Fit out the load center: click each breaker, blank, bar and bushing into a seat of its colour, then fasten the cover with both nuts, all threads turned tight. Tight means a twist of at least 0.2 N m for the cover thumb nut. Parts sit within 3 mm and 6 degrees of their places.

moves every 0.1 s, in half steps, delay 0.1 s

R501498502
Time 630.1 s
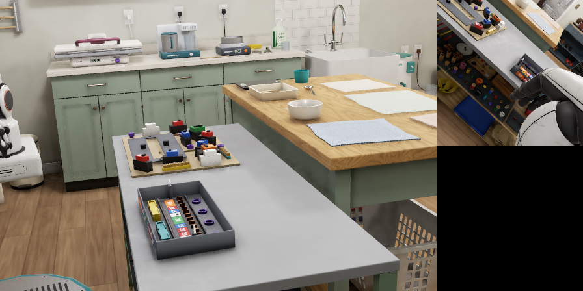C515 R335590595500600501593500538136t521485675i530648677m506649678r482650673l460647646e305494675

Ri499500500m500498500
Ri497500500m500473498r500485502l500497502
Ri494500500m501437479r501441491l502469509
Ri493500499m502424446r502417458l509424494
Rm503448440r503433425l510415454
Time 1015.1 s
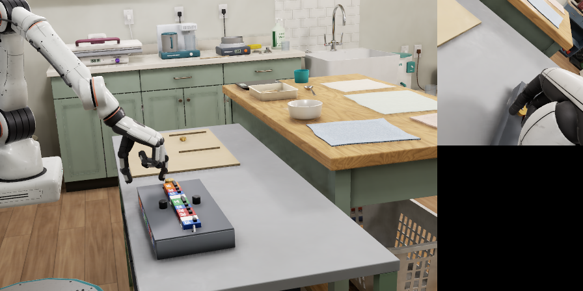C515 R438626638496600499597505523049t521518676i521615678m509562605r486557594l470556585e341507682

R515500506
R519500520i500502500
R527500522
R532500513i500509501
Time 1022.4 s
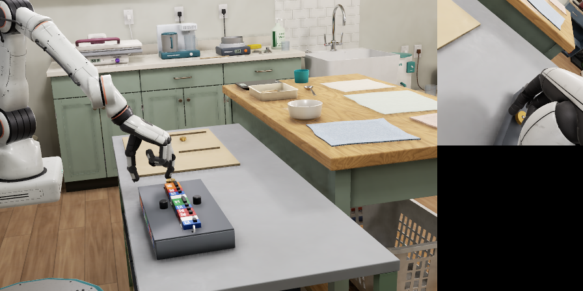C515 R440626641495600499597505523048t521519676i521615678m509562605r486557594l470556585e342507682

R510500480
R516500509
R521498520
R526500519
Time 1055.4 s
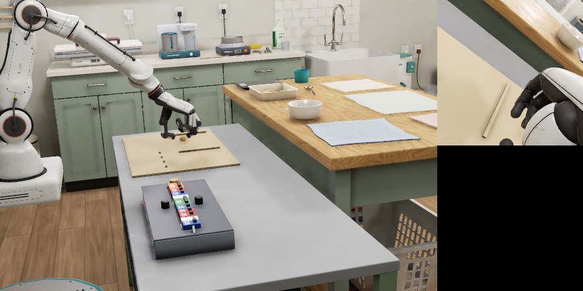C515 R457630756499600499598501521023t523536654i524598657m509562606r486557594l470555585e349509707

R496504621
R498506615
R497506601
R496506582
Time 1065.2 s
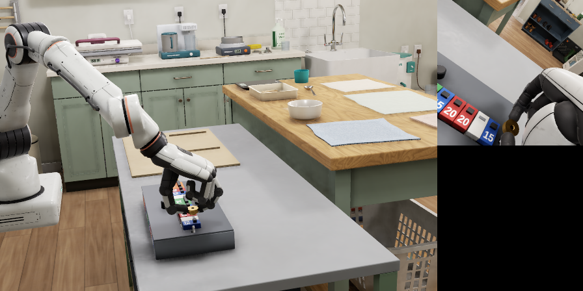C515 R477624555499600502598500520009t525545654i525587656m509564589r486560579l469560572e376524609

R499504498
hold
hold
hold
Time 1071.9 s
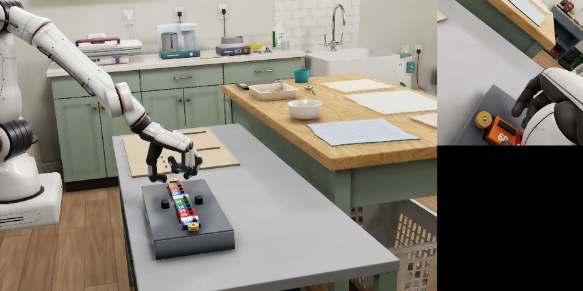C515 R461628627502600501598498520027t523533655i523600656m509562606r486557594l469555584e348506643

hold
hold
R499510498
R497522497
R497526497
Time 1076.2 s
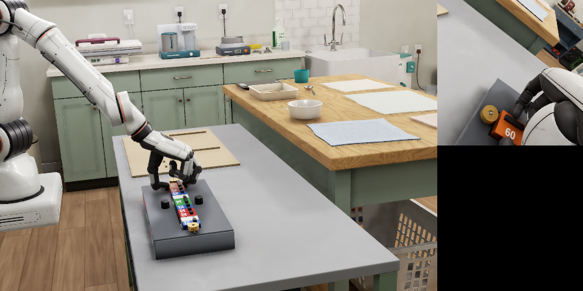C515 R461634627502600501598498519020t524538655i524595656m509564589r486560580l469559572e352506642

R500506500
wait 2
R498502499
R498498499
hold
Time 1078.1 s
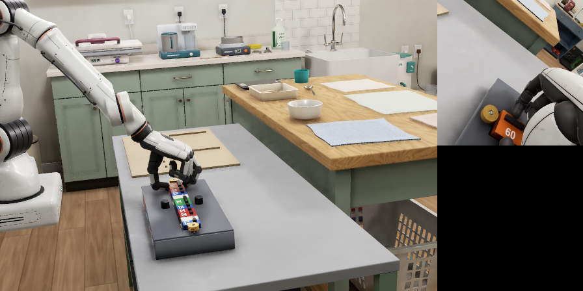C515 R461634627502600501598498520020t524538655i524595656m509564589r486560580l469559572e352506642

hold
hold
R498498499
R498500499t502511496i502490496
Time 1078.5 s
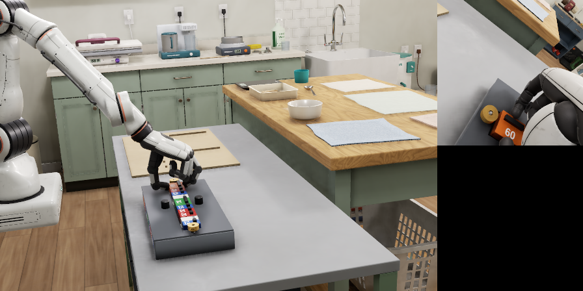C515 R461634627502600501598498520020t524538655i524595656m509564589r486560580l469559572e352506642

Rt501504499i501496499
Rt500499500i500501500
Rt499499500
Rt499498500i499501500
Rt500498500i500502500
Rt500496500i500503500
Rt500497500
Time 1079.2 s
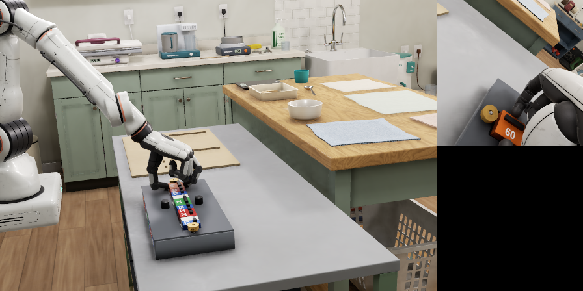C515 R461634627502600501598498520025t523535655i524598656m509564589r486560580l469559572e352506642

Rt500499500m500499505r500499502l501498503
Rm500498510r500499505l500499505
Rm500497511r500496507l501496506
Rm500500508r500498508l501498507
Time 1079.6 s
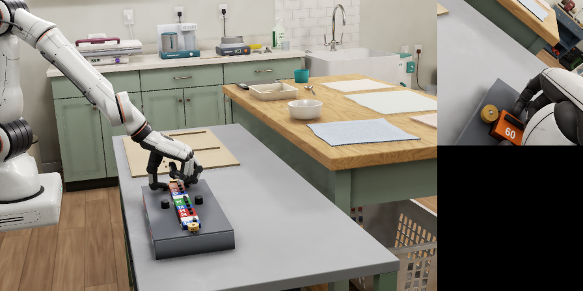C515 R461634627502600501598498520027t524533655i524600656m509562596r486559584l469558576e352506642

Rm500500506r500499506l501499506
Rm500500504r500501505
Rm500500503r500500503l501500503
R500496500r500500503
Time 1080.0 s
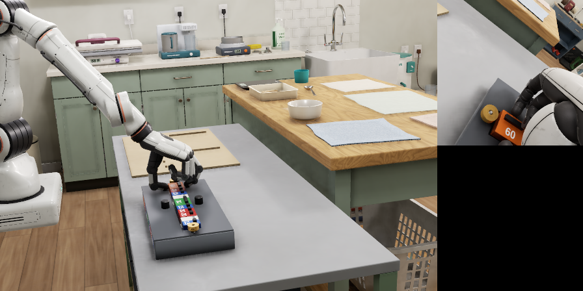C515 R461634627502600501598498520026t524533655i524600656m509561604r486558592l470556583e352506642

R500478500
R498456499t499498501i499502501
R500432492t496493510i497507511
R502422478499500502500t497490517i498512521
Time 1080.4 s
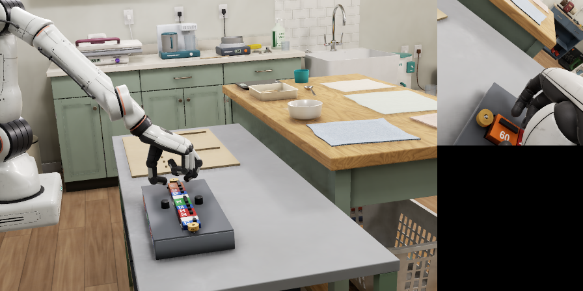C515 R461627627502600501598498520029t523532656i523601658m509562605r486557594l470555585e349506643

R507442438499500504500t500490518i499510517
R513470398501500504500t503494511i501505508
R517490376500500506500t501498504
R516498372t502500500i500501500
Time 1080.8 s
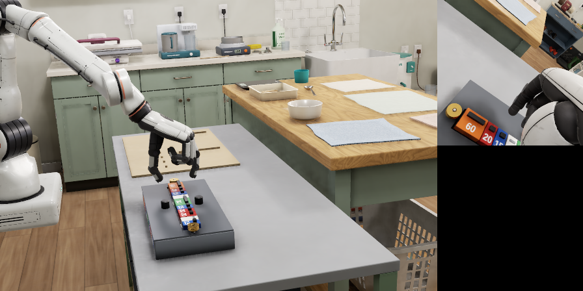C515 R463617611500600501598499520047t523520676i522614678m509562605r486557594l470555585e348506642

R514500371499500504500t501498500
R514500371499500504500t499498500
R516500374496500505500
R515500376
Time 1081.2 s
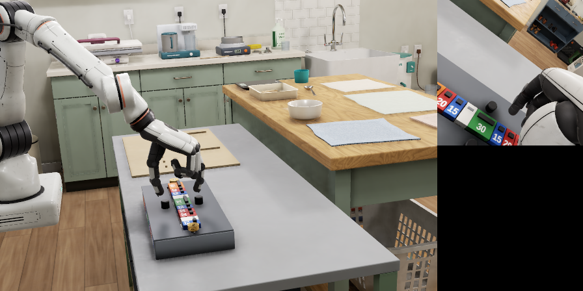C515 R466617587497600501598502520048t523519676i521615678m509562605r486557594l470555585e361510629

R514500381497502503500
R513500392
R511506412498500501500
R509516428
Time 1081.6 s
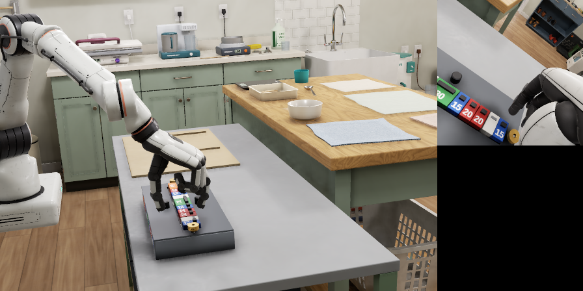C515 R470617558494600500598506520048t522519676i521615678m509562605r486557594l470555585e371518615

R505526458
R501530480
R499518496
hold
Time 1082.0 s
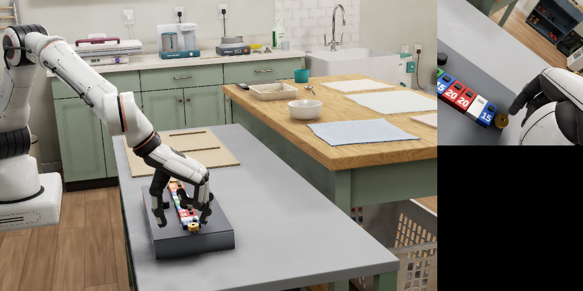C515 R471623550494600500598506520048t522519676i521615678m509562605r486557594l470555585e375524607

hold
R499498502
hold
hold
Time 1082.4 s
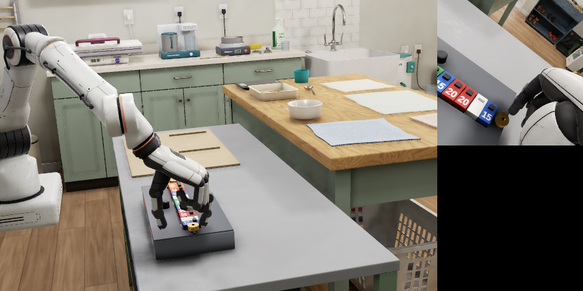C515 R471623550494600500598506520048t522519676i521615678m509562605r486557594l470555585e375524607

R499498504
hold
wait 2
R499502504
R500508506
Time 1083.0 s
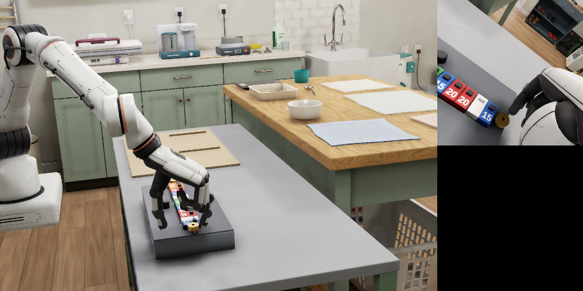C515 R471624550494600500598506520048t522519676i521615678m509562605r486557594l470555585e375524608

R499512504
R496508501
R487504494
R479498486
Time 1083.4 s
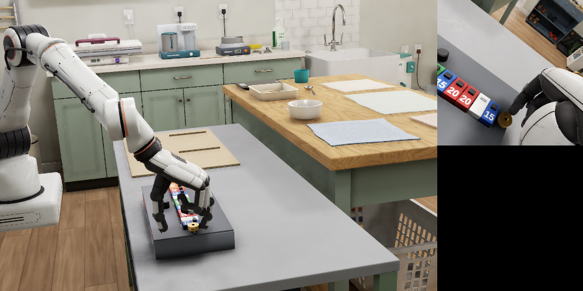C515 R471626550494600500598506520048t522519676i521615678m509562605r486557594l470555585e376524607

R474496482
R471498484i500497500
R468498495
R464498505i501493500
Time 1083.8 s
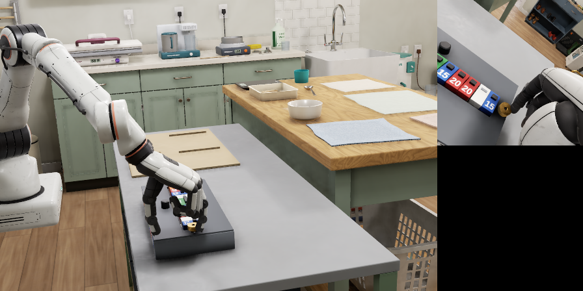C515 R467626547495600499598505520051t522519676i520620678m509562605r486557594l470555585e374524606

R467498514i502492501
R475500516i503493501
R489500493
R508500471i501500500
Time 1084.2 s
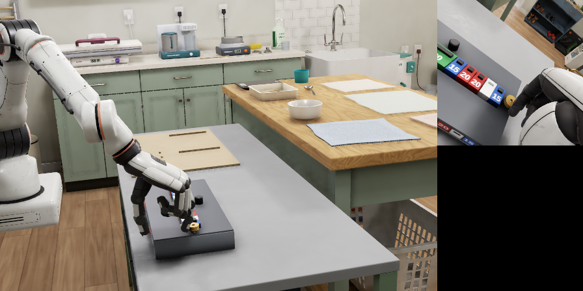C515 R460626548495600499598505519047t522519676i521612678m509562605r486557594l470555585e370521608

R547498480i500503500
R572500509
R551498535i499503499
R511498544
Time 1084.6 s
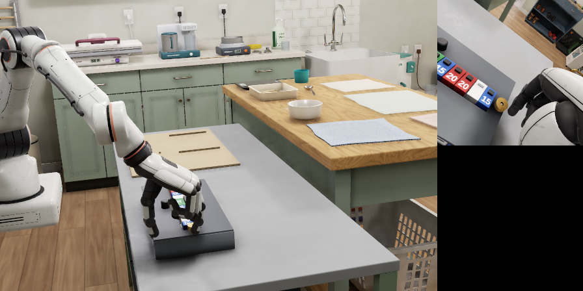C515 R469626545494600500598506520048t522519676i522613678m509562605r486557594l470555585e376526604

R490494522
R483496495
R476498481i501498501
R471498484i501497501
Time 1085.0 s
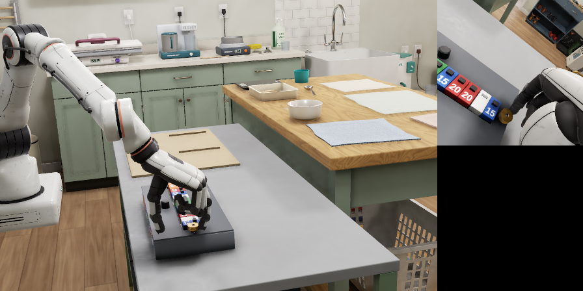C515 R469626549494600499598506520050t522519676i521617677m509562605r486557594l470555585e375524607

R469498494i501494501
R465500505i501492500
R467500514i502491500
R473498515i503493500
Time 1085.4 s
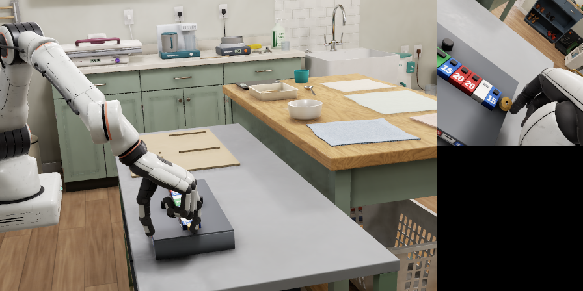C515 R463626546495600499598505519050t521519676i520617678m509562605r486557594l470555585e372522607

R489500493
R510500470i500501500
R546500482i499504500
R572500511
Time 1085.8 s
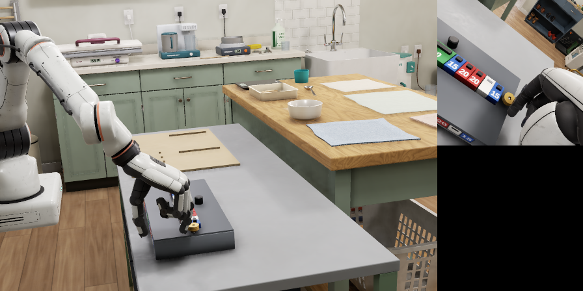C515 R461626544495600499598505520046t522518676i522611678m509562605r486557594l470555585e371523606

R553498535
R511496542
R488494522
R483496495
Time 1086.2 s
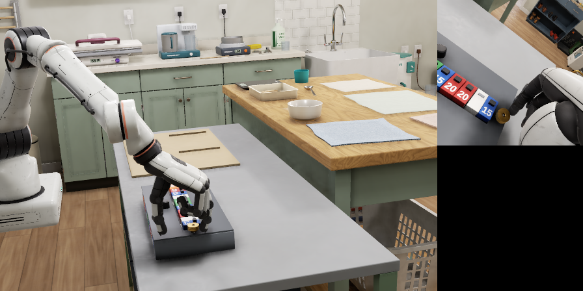C515 R471626549493600500598506520048t522519676i522614678m509562605r486557594l470555585e376525607

R478500482
R471498484
R467498493i501495500
R464498503i501493500
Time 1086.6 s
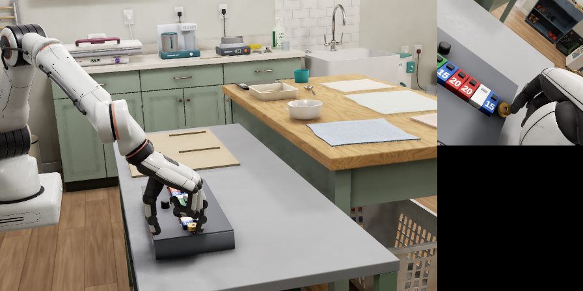C515 R467626547494600499598506520051t522519676i520620678m509562605r486557594l470555585e374524606

R467500514i502492500
R475498516i502494500
R489500495
R510498472i501501500
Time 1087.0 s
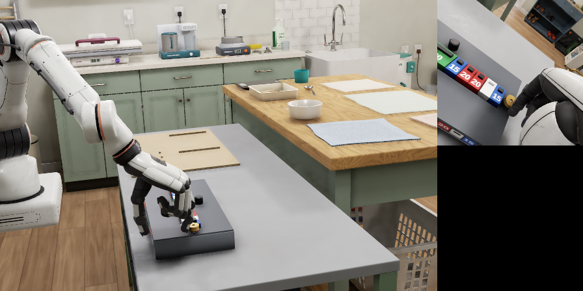C515 R460626548495600499598505519047t522518676i521612678m509562605r486557594l470555585e370521608

R547500480i500503500
R572500509
R553498535i499502500
R513496545
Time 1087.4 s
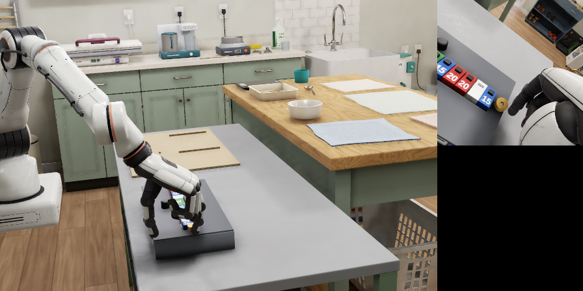C515 R469626545494600500598506520048t522519676i522614678m509562605r486557594l470555585e376526604

R495496532
hold
hold
hold
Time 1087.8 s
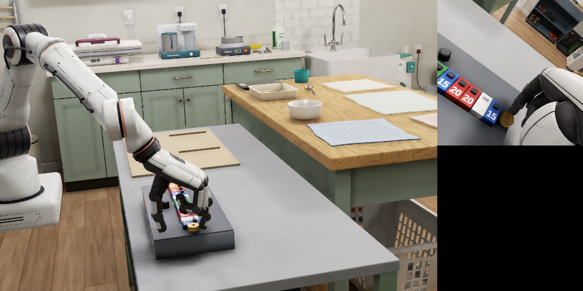C515 R471626551494600499598506520049t522519676i521615678m509562605r486557594l470555585e375524608

hold
hold
R498496501
hold
hold
Ri501499500
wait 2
R491498494
R484498483
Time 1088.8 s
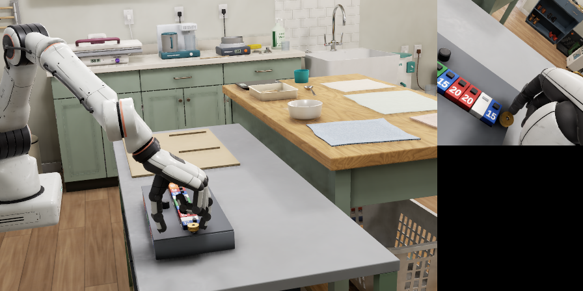C515 R470626551494600500598506520049t522519676i522615678m509562605r486557594l470555585e375524608

R477498479
R471498484i500495500
R466498495
R464498503i501491500
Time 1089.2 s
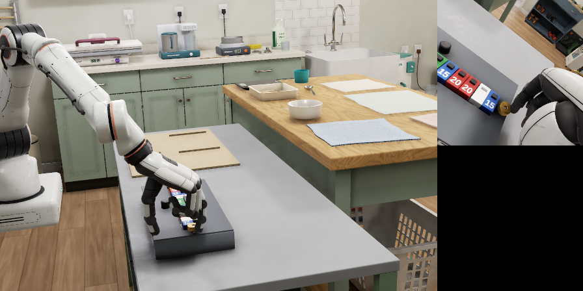C515 R466626547495600499598505520051t521519676i520620678m509562605r486557594l470555585e374524606

R465500513i502491500
R473500515i502494500
R489500493
R510498470i500502500
